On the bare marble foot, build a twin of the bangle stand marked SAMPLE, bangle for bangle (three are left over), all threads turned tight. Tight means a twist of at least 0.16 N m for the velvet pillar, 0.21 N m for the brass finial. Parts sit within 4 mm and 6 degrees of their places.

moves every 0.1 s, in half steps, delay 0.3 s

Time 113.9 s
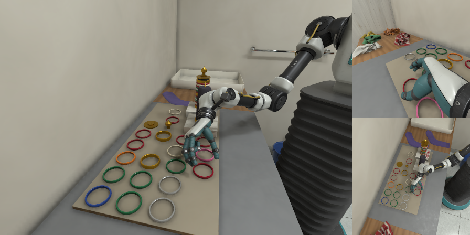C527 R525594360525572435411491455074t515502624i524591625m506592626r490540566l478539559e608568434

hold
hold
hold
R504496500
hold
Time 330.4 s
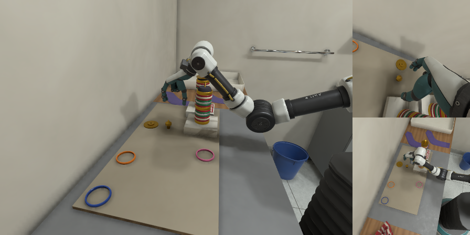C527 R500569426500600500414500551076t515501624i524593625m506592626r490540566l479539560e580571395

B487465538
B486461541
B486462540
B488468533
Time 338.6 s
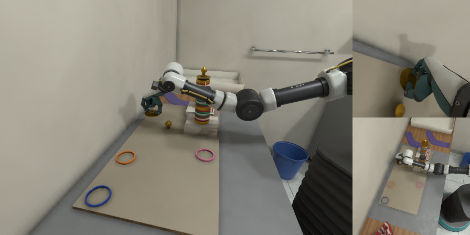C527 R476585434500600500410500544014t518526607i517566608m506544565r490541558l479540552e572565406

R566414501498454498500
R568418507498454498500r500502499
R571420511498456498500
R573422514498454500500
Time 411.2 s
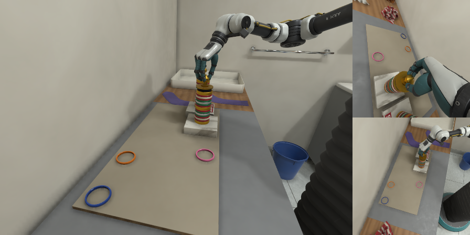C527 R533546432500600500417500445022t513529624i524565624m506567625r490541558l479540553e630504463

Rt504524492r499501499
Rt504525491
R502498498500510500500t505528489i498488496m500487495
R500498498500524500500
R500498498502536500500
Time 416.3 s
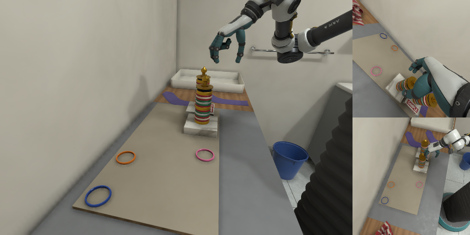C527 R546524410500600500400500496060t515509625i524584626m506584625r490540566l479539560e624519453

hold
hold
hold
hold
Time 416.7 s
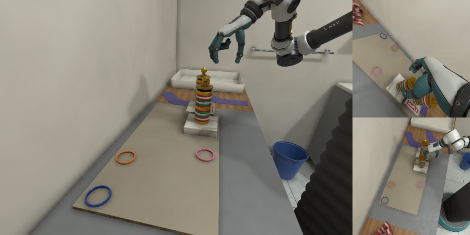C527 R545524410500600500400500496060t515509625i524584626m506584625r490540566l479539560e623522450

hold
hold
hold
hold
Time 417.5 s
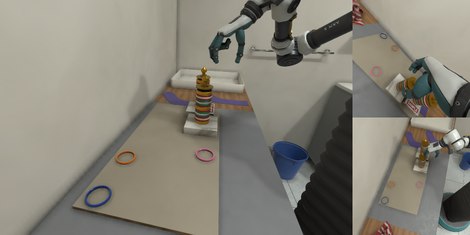C527 R546524410500600500400500496060t515509625i524584626m506584625r490540566l479539560e623522450

done
